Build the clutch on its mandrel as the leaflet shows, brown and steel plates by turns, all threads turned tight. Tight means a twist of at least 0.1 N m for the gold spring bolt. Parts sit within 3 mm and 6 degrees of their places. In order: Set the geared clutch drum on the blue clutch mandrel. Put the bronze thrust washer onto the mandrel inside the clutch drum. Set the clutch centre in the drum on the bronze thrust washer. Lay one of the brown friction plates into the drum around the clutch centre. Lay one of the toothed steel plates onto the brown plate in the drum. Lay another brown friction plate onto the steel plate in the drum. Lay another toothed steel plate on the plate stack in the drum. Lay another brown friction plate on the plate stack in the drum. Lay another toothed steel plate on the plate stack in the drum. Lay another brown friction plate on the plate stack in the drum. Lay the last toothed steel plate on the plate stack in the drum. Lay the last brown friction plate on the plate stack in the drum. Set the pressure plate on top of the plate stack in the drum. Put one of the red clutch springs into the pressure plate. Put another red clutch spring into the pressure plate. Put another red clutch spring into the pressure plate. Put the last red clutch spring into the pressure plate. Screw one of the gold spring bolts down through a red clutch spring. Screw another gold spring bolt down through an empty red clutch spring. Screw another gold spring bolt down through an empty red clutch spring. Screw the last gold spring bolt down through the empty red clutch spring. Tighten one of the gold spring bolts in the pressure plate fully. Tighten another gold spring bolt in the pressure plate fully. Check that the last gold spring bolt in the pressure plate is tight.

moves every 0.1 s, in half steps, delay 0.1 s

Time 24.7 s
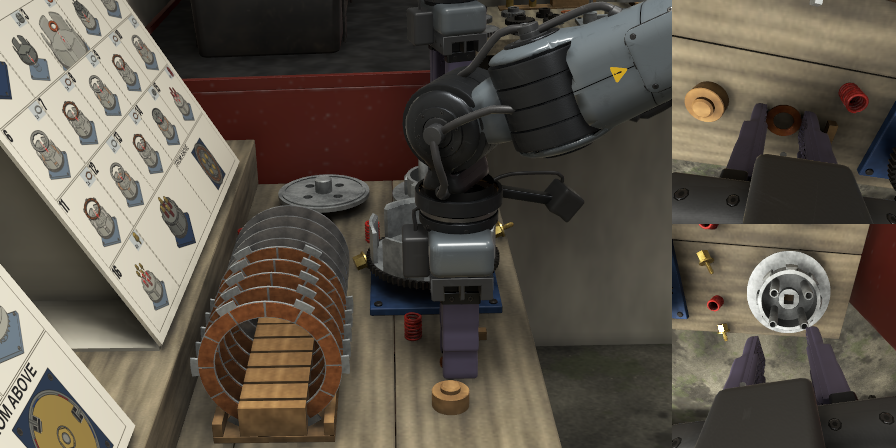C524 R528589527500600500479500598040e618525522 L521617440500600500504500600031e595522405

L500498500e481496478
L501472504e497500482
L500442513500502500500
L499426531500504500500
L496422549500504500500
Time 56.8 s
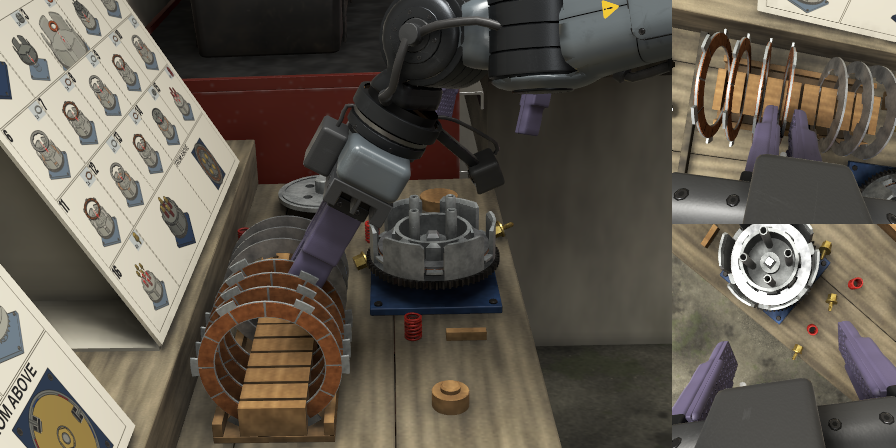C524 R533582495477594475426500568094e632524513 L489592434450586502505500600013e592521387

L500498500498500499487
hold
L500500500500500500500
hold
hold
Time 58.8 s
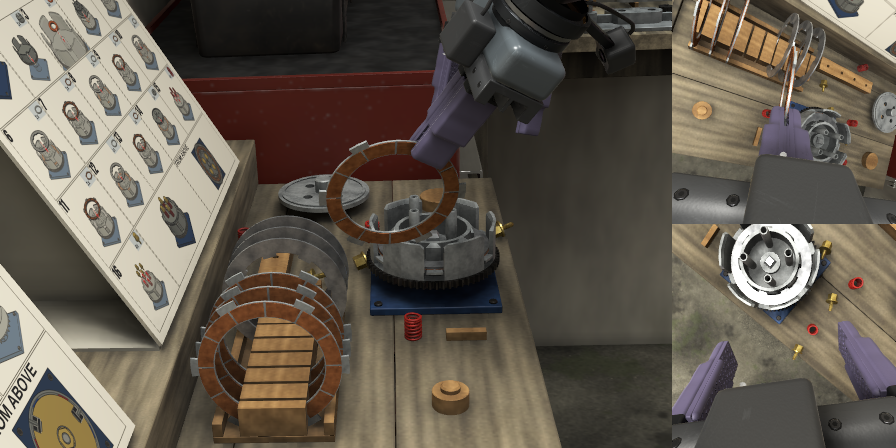C524 R533582495477594475426500568094e631524513 L514570441445580523492467594002e623523384

L523510530534486504500
L523510530534486504500
L522512531534486506500e539494516
L521516535534486506500
L518518539536486504500
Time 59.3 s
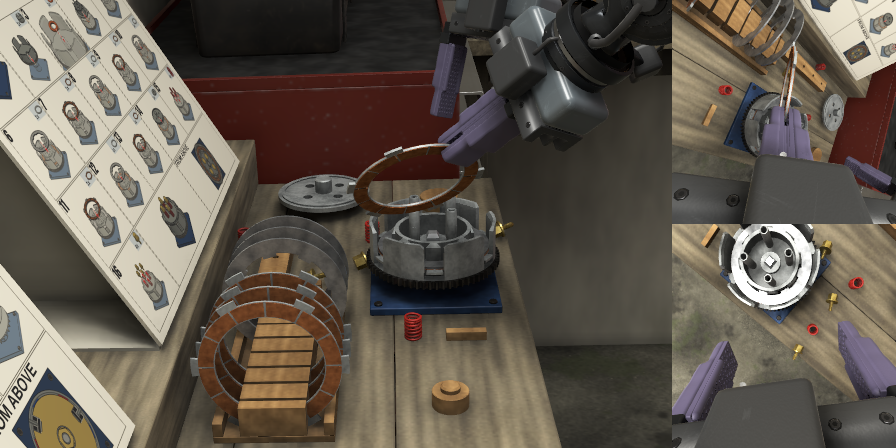C524 R533582495477594475426500568094e631524513 L521573451436565541481435574002e636522390

L515522542536486504500
L514524546534486504500
L513526548534486504500
L513526548534486506500
L512528545534486506500
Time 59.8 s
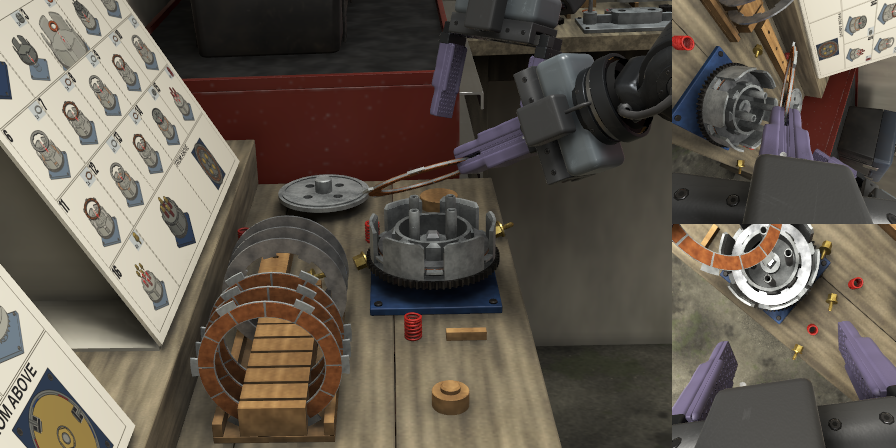C524 R533582495477594475426500568094e632524513 L525579462428548550477415548002e642521399

L512530543534486504500
L509536532532488503500
L507542519526490504500
L502528507514494502500
hold
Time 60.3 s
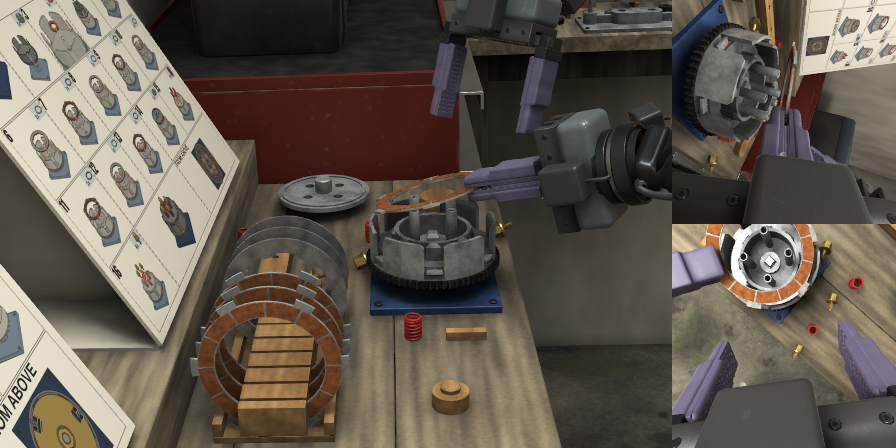C524 R533582495477594475426500568094e632524513 L528589472420528552476404516002e638521409

L500500500500500500500
L501500498
L500502500
L500510500
L499518502502500501500
L500520500
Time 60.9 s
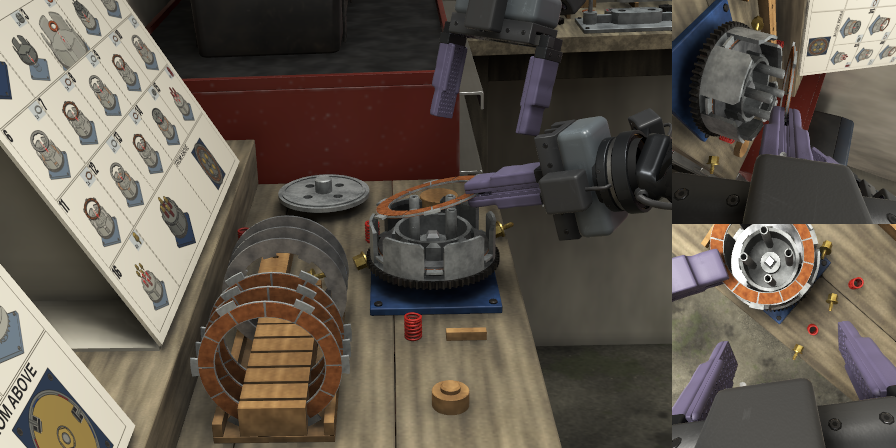C524 R533582495477594475426500568094e632524513 L528590472420528552476404515002e636521409

L500520500
L500520500
L500518500500500500510
L500510500500500500506
hold
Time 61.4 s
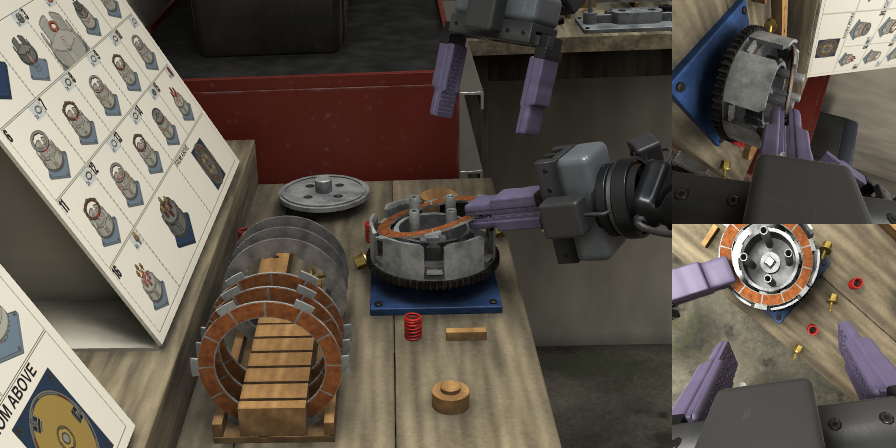C524 R533582495477594475426500568094e632524513 L528596472419527553477404514002e632522410

hold
hold
hold
hold
hold
L503500497
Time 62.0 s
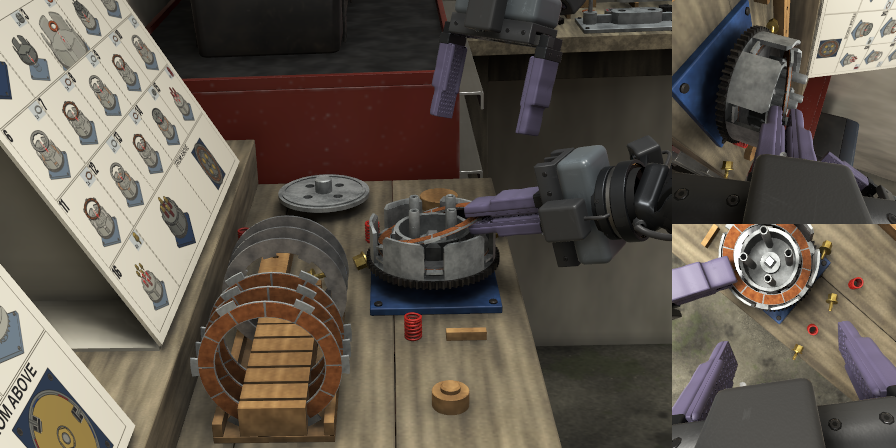C524 R533582495477594475426500568094e632524513 L528596472420527553477404514006e632522410

L516494488
L528490481
L523494484
hold
L499498502
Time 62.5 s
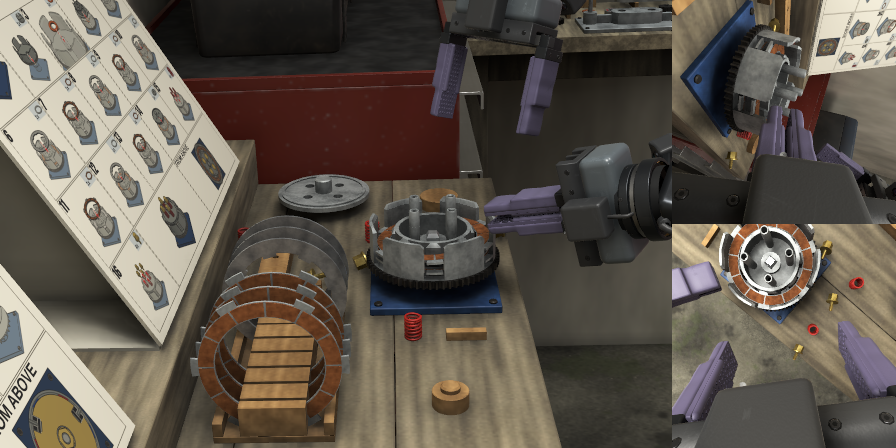C524 R533582495477594475426500568094e631524513 L532595469420528553477404515006e637522408

hold
hold
hold
L498500499462512524500
L496498499429524544503
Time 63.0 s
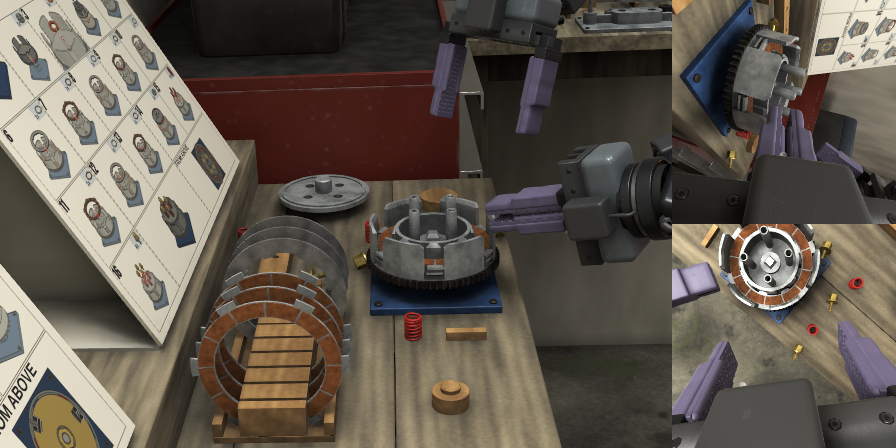C524 R533582495477594475426500568094e632524513 L532595469419527553477404514006e637521408

L479484494438522528500
L460470488458514502500
L455472489467508492500
L460484488467508490500
L465492492468508488500
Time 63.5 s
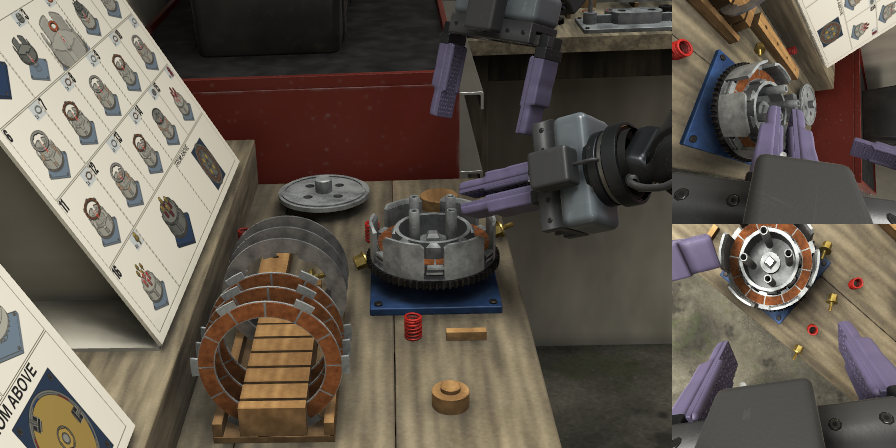C524 R533582495477594475426500568094e632524513 L525590467423540550499421562008e635522401

L463492491468506488500
L465494492468506488500
L467494490468508488503
L465494490467508490500
L465494490467508490500
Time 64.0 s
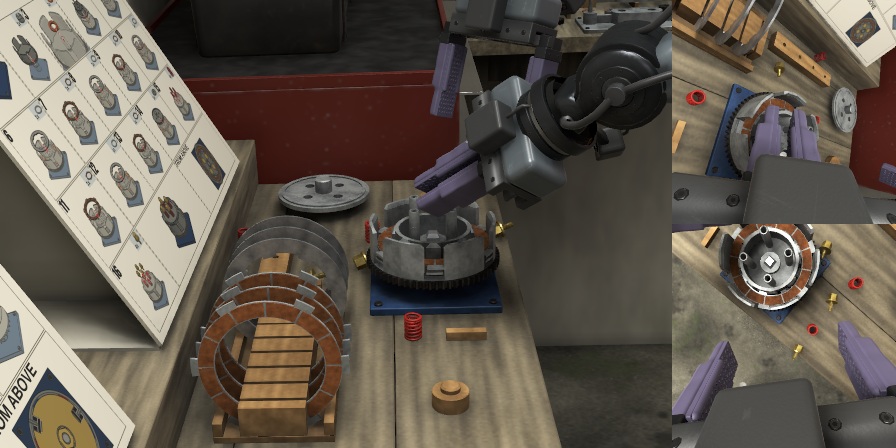C524 R533582495477594475426500568094e632524513 L515588464432562539497444583011e628524401

L467494490468508488500
L465494490468506488500
L466494488468506488500
L466492488468508488503
L462492487465508490500
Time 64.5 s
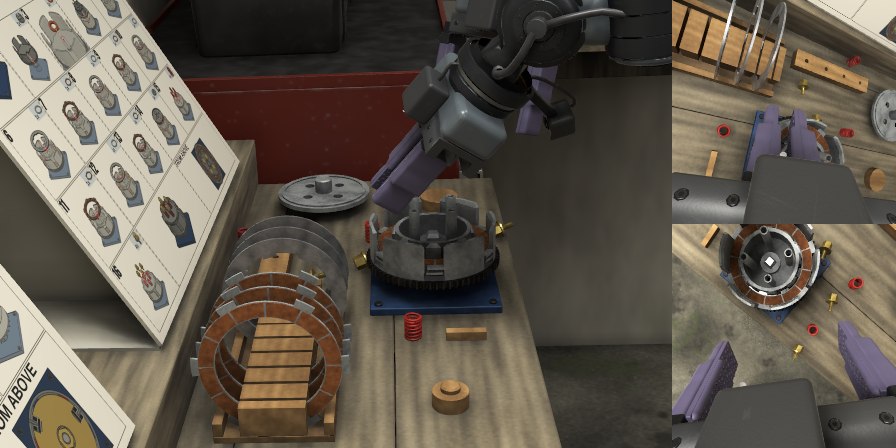C524 R533582495477594475426500568094e632524513 L506586461442578522499472596011e613525403

L460490488467508490500
L457498489474506490500
L461508491481504492500
L476508495490502497500
hold
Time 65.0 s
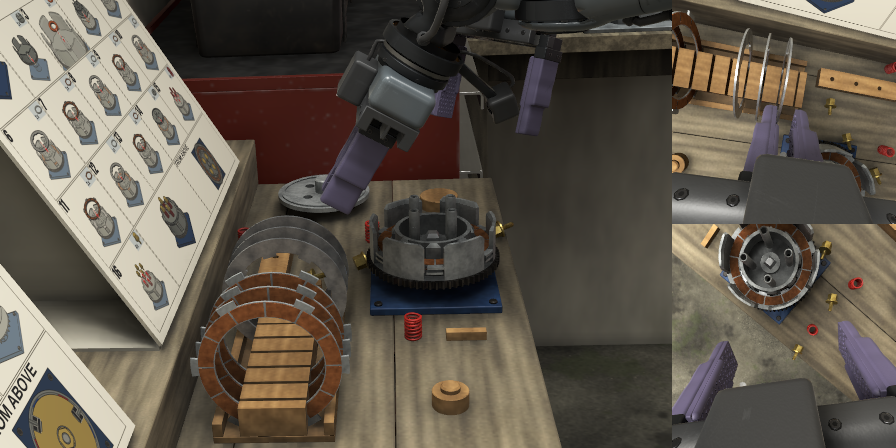C524 R533582495477594475426500568094e632524513 L495586458450586503504499600014e594522406

hold
hold
hold
hold
L492512500
L485524500
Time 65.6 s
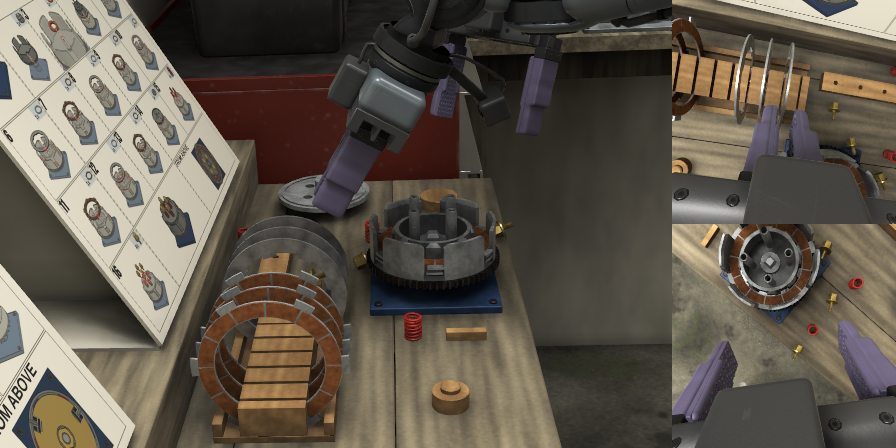C524 R533582495477594475426500568094e632524513 L494586458450587502505500600014e593522406

L483528501
L484526504
L491516502
L498506499
hold
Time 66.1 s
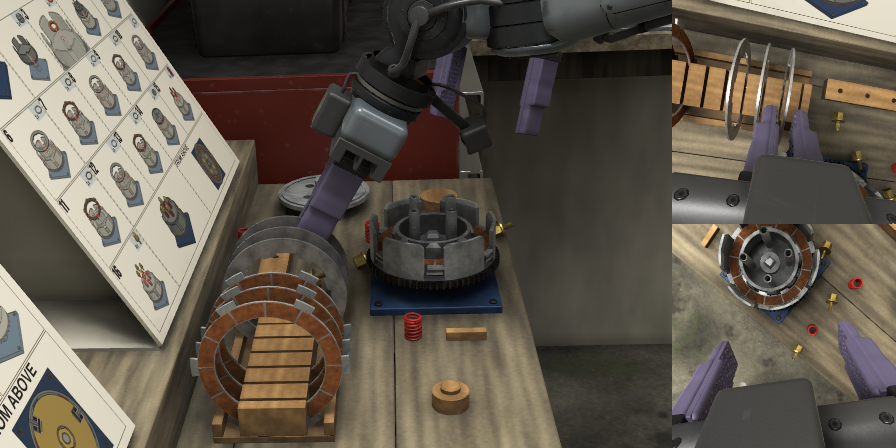C524 R533582495477594475426500568094e632524513 L490592458450587502505500600014e590520410

L500498500500500500486
hold
L500500500
hold
hold
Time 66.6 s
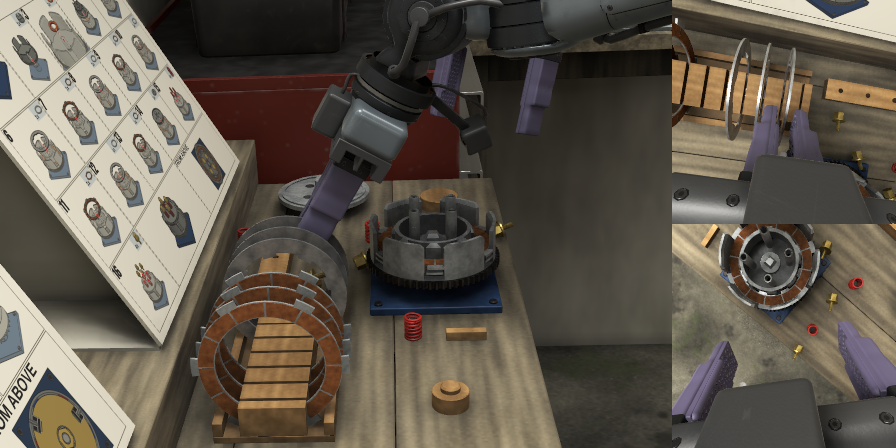C524 R533582495477594475426500568094e632524513 L490592458450587502505500600009e590520410

hold
L500494500
L506462500
L517430499
L536422498e521510458
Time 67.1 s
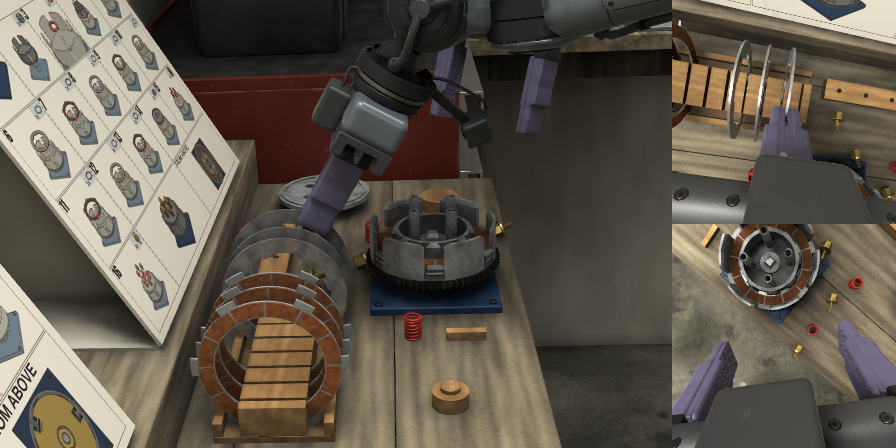C524 R533582495477594475426500568094e631524513 L491589458450587502505500600001e591521408

L552430499502498501500e523508450
L563442498504496501500
L565452498508496502500
L558470502514494502500
L544486505520490504500
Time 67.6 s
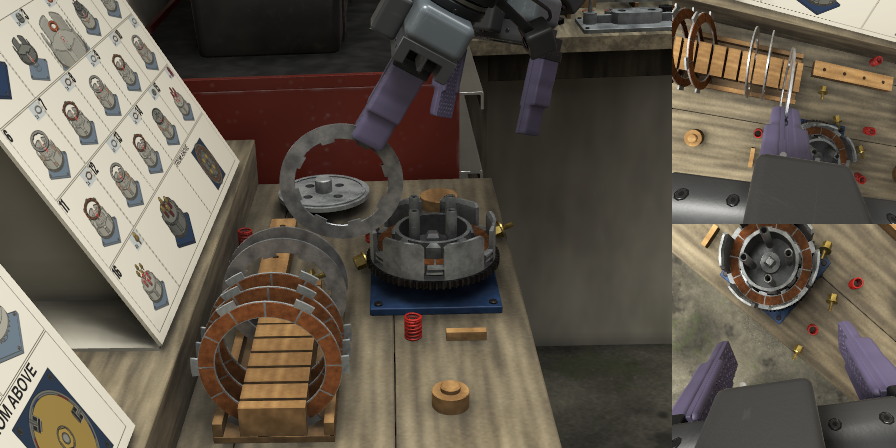C524 R533582495477594475426500568094e631524513 L505570458449586504503496600001e598523396

L531498507526486505500
L524506509530486505500
L522508511532486505500
L522508509531484507500
L522508509531484507500
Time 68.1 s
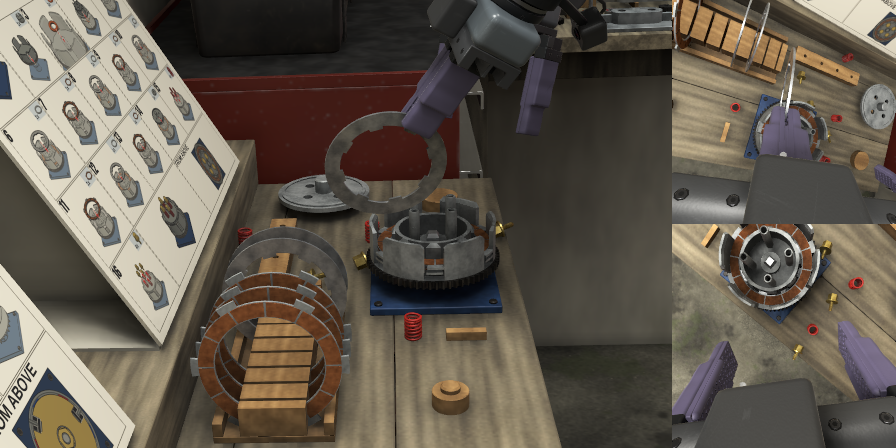C524 R533582495477594475426500568094e631524513 L514570460444581519491471595001e618525398

L522508509531484507500
L521508508531484507500
L521508508533484508500
L520510510534486506500
L519512512532486505500
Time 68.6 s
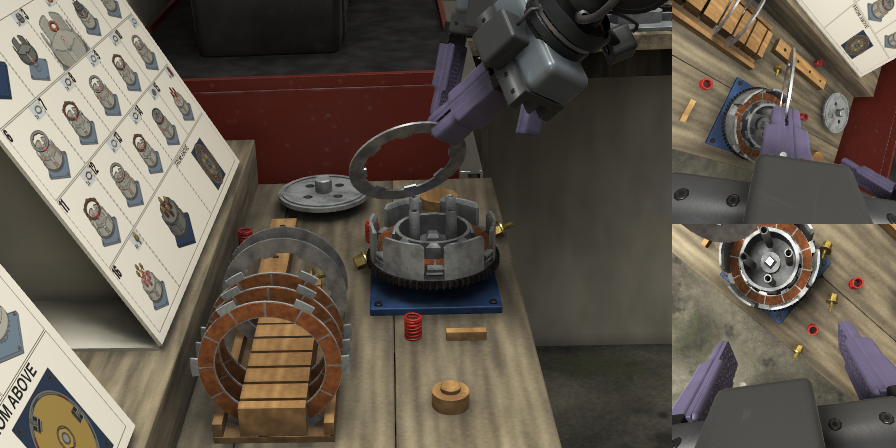C524 R533582495477594475426500568094e631524513 L520572462435568533480443580001e635522403

L514516515531484507500
L513518519531484507500
L511520518531486507500
L511524518531486507500
L511524520532484505500
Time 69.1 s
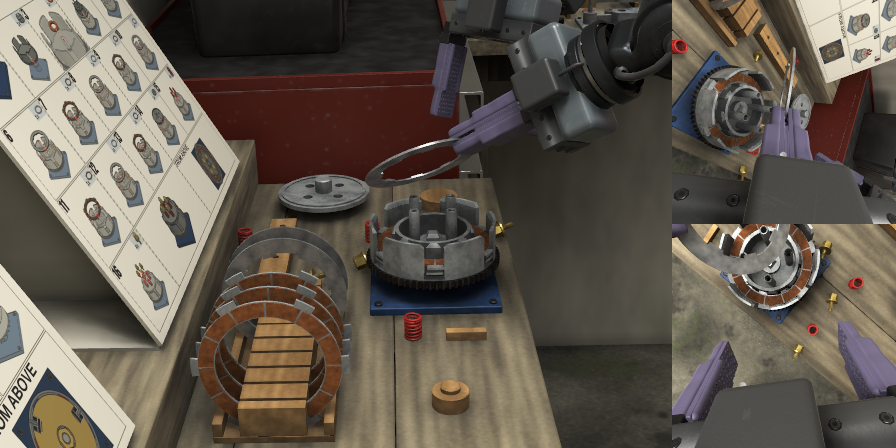C524 R533582495477594475426500568094e631524513 L524577467426553542475421555001e643520406

L510524522532484505500
L509524519531484507500
L510526515529486507500
L507534512529488507500
L504540507526488505500
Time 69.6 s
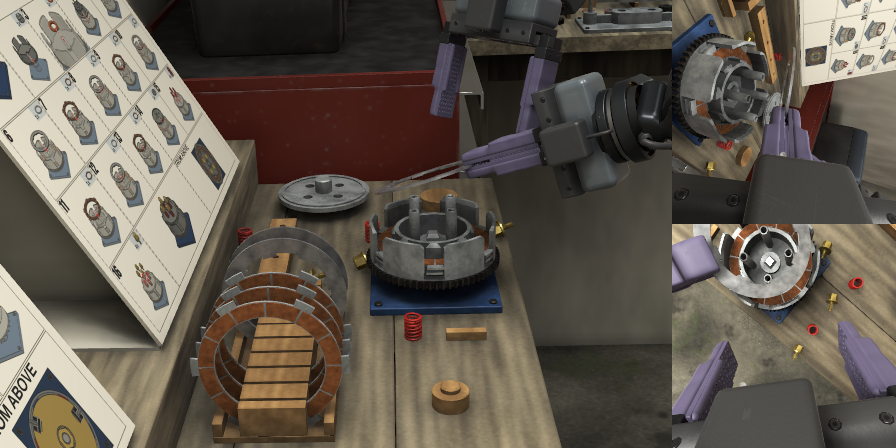C524 R533582495477594475426500568094e632524513 L527584472417535543474407525001e643519412

L503526503514492502500
L501508502
L501502498500500500500
hold
L500500500
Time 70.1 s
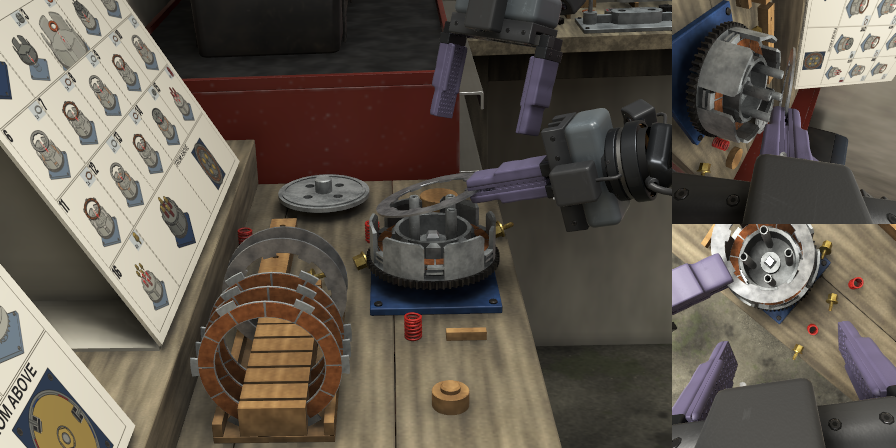C524 R533582495477594475426500568094e632524513 L528589473414528542475404512001e639520415

hold
L499508502
L499518502e483508493
L500522500502498501500e481508488
L499520498e479506492
